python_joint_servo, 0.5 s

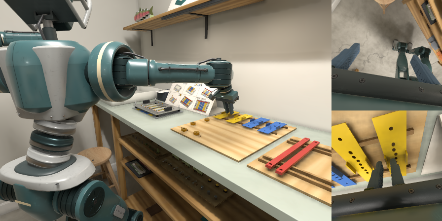R joints 82 69 -88 71 -106 67 -137, 538 -570 42, 30 -23 -93, 60 80 0, 17. L joints -12 116 26 111 118 -92 30, 365 370 235, 0 0 -100, 0 -100 0, 110. Torso joints 373. Base. Camera -458 -530 327, 92 29 -28, 29 -96 -3
right.servo_j([1.427, 1.207, -1.540, 1.236, -1.842, 1.166, -2.397])
right.gripper.move(0.017)
left.servo_j([-0.208, 2.017, 0.456, 1.939, 2.057, -1.608, 0.528])
left.gripper.move(0.110)
torso.move(0.373)
base.move(0.000, 0.000, 0.000)

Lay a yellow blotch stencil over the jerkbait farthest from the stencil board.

right.servo_j([1.410, 1.203, -1.543, 1.229, -1.843, 1.145, -2.394])
right.gripper.move(0.000)
